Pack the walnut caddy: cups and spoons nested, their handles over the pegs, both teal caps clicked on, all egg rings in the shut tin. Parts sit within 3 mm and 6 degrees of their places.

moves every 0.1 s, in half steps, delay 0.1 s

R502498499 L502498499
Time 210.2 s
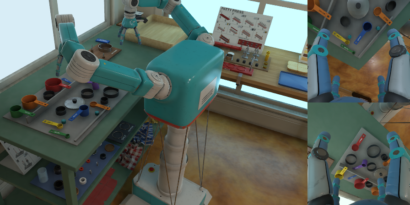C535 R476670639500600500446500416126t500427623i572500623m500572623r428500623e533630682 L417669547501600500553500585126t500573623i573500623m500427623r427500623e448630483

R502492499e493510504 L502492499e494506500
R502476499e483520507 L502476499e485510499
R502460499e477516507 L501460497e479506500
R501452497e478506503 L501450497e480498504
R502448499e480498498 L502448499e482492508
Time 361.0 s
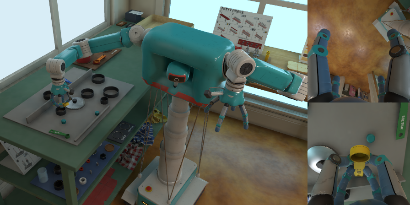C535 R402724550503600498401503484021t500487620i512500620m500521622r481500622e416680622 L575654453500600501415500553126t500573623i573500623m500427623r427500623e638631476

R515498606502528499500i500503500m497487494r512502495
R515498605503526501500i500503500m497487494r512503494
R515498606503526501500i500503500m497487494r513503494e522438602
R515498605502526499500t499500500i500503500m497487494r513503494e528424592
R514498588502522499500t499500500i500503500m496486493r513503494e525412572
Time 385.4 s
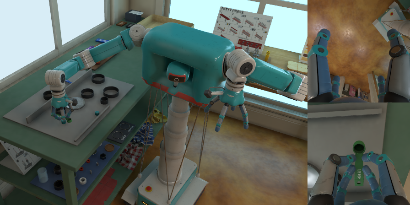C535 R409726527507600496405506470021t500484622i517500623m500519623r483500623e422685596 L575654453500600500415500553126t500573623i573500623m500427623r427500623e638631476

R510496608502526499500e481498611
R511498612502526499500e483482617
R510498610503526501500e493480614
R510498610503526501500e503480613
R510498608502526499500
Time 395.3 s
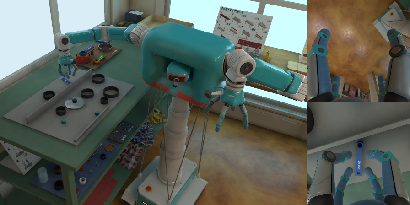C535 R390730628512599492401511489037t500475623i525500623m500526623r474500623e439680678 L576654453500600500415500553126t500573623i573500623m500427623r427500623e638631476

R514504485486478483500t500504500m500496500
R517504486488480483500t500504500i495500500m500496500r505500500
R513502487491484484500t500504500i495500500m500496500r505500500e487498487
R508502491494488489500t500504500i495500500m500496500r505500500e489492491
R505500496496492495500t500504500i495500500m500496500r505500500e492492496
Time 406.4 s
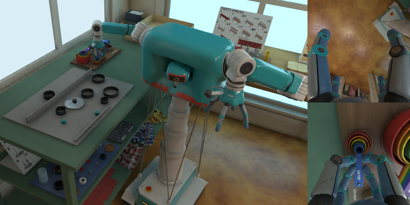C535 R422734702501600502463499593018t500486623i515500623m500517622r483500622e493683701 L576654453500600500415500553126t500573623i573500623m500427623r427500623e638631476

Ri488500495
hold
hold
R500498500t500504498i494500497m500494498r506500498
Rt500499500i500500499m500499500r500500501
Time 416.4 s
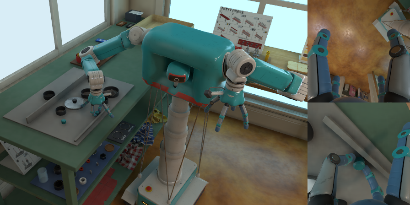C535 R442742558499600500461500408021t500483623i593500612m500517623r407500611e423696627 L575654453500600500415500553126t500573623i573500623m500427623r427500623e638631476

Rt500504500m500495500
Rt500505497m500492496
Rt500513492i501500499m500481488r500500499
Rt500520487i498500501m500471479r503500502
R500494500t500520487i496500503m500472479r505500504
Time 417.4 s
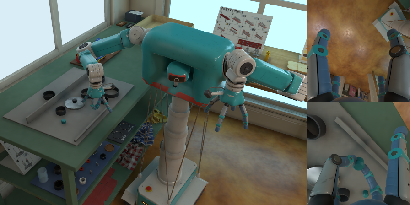C535 R442730559499600500461500408014t500486622i583500619m500513622r417500619e419689626 L575654453500600500415500553126t500573623i573500623m500427623r427500623e638631476

R485420557e487448550
R467448574
R455476582i502500499r498500499
R458492585
R463498588
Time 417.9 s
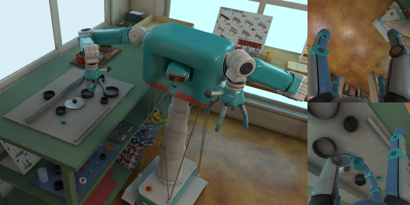C535 R434715577499600500461500408014t500486622i583500619m500513622r417500619e417675643 L575654453500600500415500553126t500573623i573500623m500427623r427500623e638631476

R470498583e538446597
R473498578e544490585
R471498579e551522580
R467498588e562534581
R466498597e571536578
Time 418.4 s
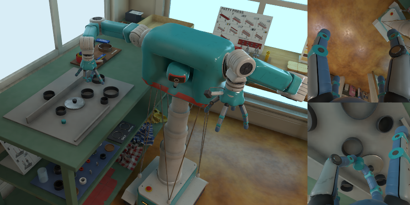C535 R425715599499600500461499408014t500486622i584500618m500513622r416500618e428666669 L575654453500600500415500553126t500573623i573500623m500427623r427500623e638632476

R468498603e575518575
R468498603e574512567
R470498602e576518560
R472498603e572516548
R474500603e568508541
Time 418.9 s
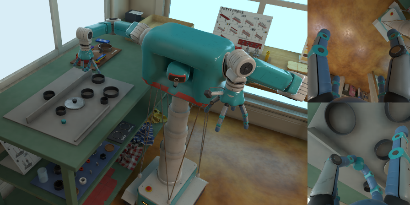C535 R416715627499600500461499408014t500486622i584500618m500513622r416500618e449673689 L575654453500600500415500553126t500573623i573500623m500427623r427500623e638631476

R476500602
R478498602
R481498603
R481498605
R483498604
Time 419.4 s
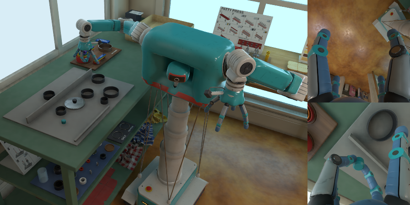C535 R410715655499600500461500408014t500486622i584500618m500513622r416500618e466674698 L576654453500600500415500553126t500573623i573500623m500427623r427500623e638631476

R485498604
R488498605
R489498604
R489498604e518508503
R492498606e515516500
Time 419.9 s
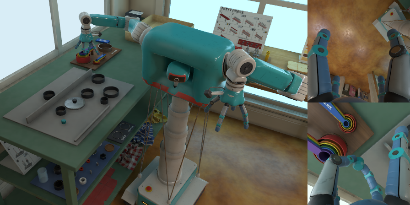C535 R406715684500600500461500408014t500486622i584500618m500513622r416500618e475672702 L576654453500600500415500553126t500573623i573500623m500427623r427500623e638631476

R496500604
R498498606
R502496602501500502500
R505498601e496500499
R506504591t500520487m500473481e490510495
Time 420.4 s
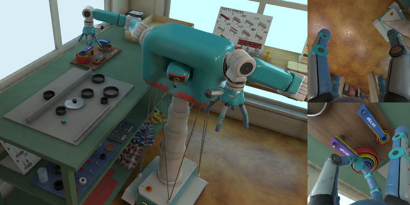C535 R406715713499600500461500408014t500486622i584500618m500513622r416500618e477671702 L576654453500600500415500553126t500573623i573500623m500427623r427500623e638631476

R501512563
R497512537
R497506516
hold
R500498500
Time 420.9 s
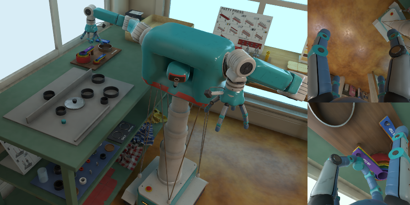C535 R406718725499600500461500408014t500486622i584500618m500513622r416500618e474672701 L576654453500600500415500553126t500573623i573500623m500427623r427500623e638631476

hold
R500502500
R500514500502500499500
R502524499
R502526499
R503522501
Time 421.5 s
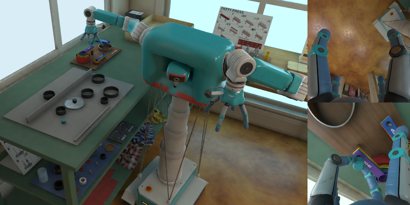C535 R406721725499600501461501408014t500486622i584500618m500513622r416500618e474674701 L576654453500600500415500553126t500573623i573500623m500427623r427500623e638631476

hold
hold
hold
R503506501
R503514501
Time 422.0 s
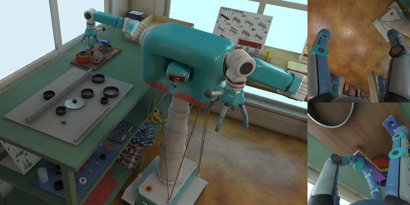C535 R406724725499600501461501408014t500486622i584500618m500514622r416500618e474675701 L576654453500600500415500553126t500573623i573500623m500427623r427500623e638631476

R503516503
R503516503
R503516501
R503516503
hold
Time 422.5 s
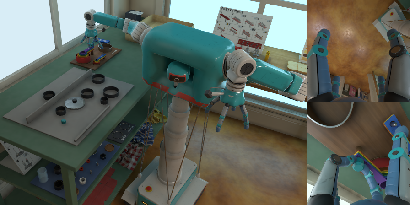C535 R406725725499600501461501408014t500486621i584500618m500513621r416500618e474676700 L576654453500600500415500553126t500573623i573500623m500427623r427500623e638631476

hold
R503508503
R503502503
R503498503
R505492503
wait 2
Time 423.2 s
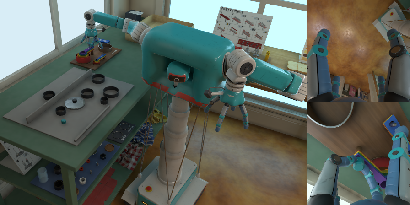C535 R406725725499600501461501408014t500487621i584500618m500514622r416500618e474676700 L575654453500600500415500553126t500573623i573500623m500427623r427500623e638631476

R503494501
hold
Rt500514492m500477487
R503496501t500505498m500492497
R503498501t500499500m500501500
Rt500498500m500502500
Rt500497499m500503499
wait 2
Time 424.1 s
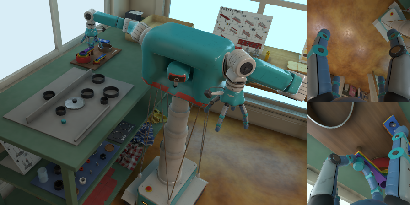C535 R406725725499600501461501408020t500484622i584500618m500517623r416500618e474676700 L576654453500600500415500553126t500573623i573500623m500427623r427500623e638631476

R502478499
R500458500
R500450500
R501458502t500499501i504500497m500501501r496500497
R500474500t500497502i508500494m500502501r492500494
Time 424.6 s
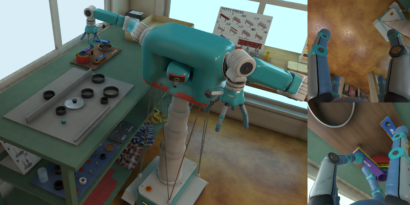C535 R406718725499600501461501408022t500483621i584500618m500519622r416500618e475672701 L576654453500600500415500553126t500573623i573500623m500427623r427500623e638631476

R500490500i507500495r494500495
hold
Rt500498500i507500494m500501500r497500497
Rt500498500i503500497m500501500r493500494
Rt500492503i499500501m500508503r496500497
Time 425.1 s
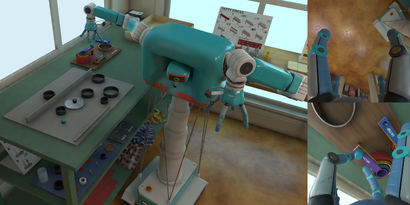C535 R406715725499600501461501408028t500479623i592500612m500520623r412500616e474671702 L576654453500600500415500553126t500573623i573500623m500427623r427500623e638631476

Rt500476505i492500505m500525505r503500501
Rt500462503i486500508m500541503r512500507
Rt500458498i484500509m500544498r516500509
Rt500470496i488500506m500532495r511500505
Rt500483496i493500503r505500501
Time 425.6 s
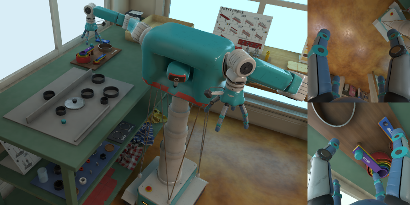C535 R406715725499600501461501408110t500438626i578500621m500562627r425500623e474671702 L576654453500600500415500553126t500573623i573500623m500427623r427500623e638631476

Rr500500498
Rr497500498
R501498496t500504500i496500500m500497500r502500498
R501498479t500512500i488500500m500488500r510500498
R500498456i488500500r510500499
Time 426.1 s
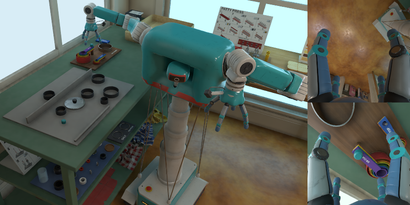C535 R406715724499600501461501408126t500429624i570500623m500570624r431500624e474671702 L576654453500600500415500553126t500573623i573500623m500427623r427500623e638631476

R500498429t500510499i489500499m500490499r509500499
R499500406t500507499i489500499m500490499r510500499
R498500398t500506500i489500500m500489500r511500500
R498500396t500505500i488500500m500488500r511500500
R500500395t500506500i487500500m500488500r512500500
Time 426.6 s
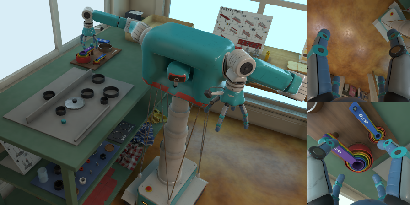C535 R406715702499600502461501408095t500444623i552500623m500552623r447500623e477675701 L576654453500600500415500553126t500573623i573500623m500427623r427500623e638631476

R500498395t500507500i488500500m500488500r512500500
R500498395t500508500i488500500m500488500r512500500
R498498396t500509500i488500500m500488500r512500500
R498500398t500509500i488500500m500488500r512500500e462504487
R498500396t500510500i488500500m500488500r512500500e456488489
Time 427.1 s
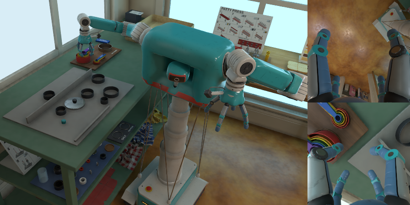C535 R406715672499600502461501408067t500455623i535500623m500535623r464500623e472680698 L576654453500600500415500553126t500573623i573500623m500427623r427500623e638631476

R500498395499500498500t500512500i490500500m500489500r512500500
R500498397t500512500i495500500m500494500r506500500e446482482
R498500396t500513500i496500500m500495500r505500500e441472479
R500500395t500503499i495500499m500495499r505500499e436480470
R498498396t500508497i485500494m500485494r516500494e432474465
